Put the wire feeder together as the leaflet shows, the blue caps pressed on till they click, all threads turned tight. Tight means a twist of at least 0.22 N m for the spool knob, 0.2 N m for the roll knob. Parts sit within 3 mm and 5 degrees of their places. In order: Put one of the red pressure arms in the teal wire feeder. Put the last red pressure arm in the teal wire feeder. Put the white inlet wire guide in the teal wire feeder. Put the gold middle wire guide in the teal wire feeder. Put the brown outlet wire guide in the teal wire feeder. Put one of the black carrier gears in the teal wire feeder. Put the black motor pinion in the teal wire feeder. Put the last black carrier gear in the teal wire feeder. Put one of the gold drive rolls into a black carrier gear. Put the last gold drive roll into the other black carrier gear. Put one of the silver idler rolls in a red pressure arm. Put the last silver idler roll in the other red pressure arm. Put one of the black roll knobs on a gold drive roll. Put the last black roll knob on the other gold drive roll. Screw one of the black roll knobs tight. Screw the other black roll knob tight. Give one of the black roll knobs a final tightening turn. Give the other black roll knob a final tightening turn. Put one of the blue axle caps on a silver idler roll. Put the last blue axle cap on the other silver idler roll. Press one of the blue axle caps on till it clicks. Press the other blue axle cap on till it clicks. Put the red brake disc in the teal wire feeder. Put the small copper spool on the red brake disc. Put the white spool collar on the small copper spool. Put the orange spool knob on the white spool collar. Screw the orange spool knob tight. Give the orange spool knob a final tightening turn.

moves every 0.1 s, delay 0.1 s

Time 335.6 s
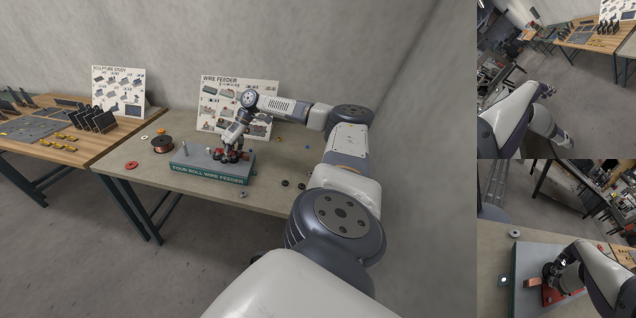C540 R491610388500600501422500437014t515527624i515567626m507544567r490541559l478541552e567557352 L347485224500600500581500441096t515512623i521394624m504394625r487393622l472396602e402496166 E445540

R501488503500504500500m500500503l501499506
R502478510500510500500m499500502r500500502
R504476527500520500500m499500502r500500502l501499504
R506484544500531500500r500500502l500500502
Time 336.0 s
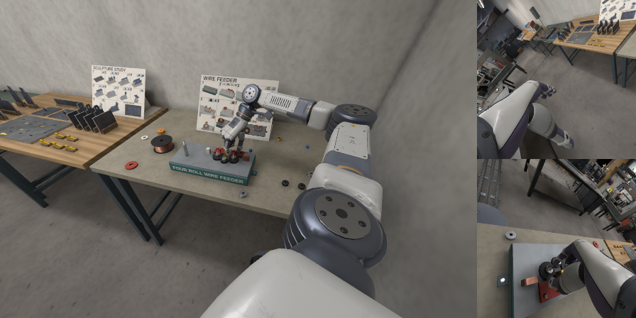C540 R492604392500600501414501448014t515527624i516568626m506543571r490540563l479539558e568557351 L347485224500600500581500441096t515512623i521394624m504394625r487393622l472396602e402496167 E445540

R509497558499539500500m500500502r500500502l500500501
R509509562499543500500m500501502r500500502
R509518559500541500500r500500502
R508523552501536500500
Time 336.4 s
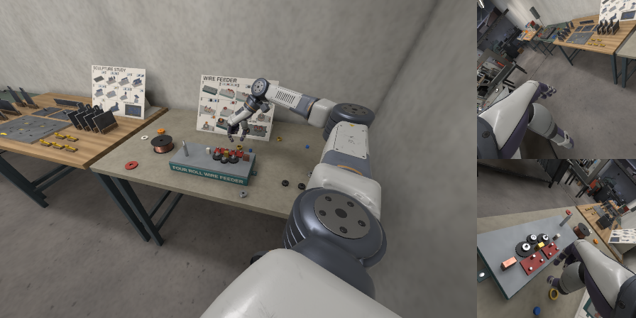C540 R495605414500600499400500499014t515527624i516568626m506544574r490540565l479539559e566557352 L347485224500600500581500441096t515512623i521394624m504394625r487393622l472396602e402496166 E445540

R506523538501525500500
R504520525501514500500
R501515513
R501512506501502500500
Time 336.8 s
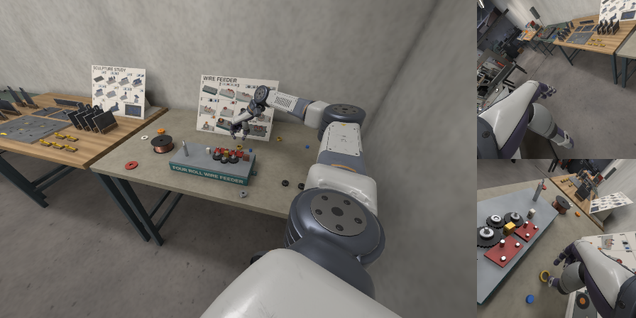C540 R497613426500600499403500523014t515527624i516568626m506544574r490540566l479539559e563558354 L347485224500600500581500441096t515512623i521394624m504394625r487393622l472396602e402496166 E445540

hold
R500502500
hold
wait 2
R501508500t500493500i500507500
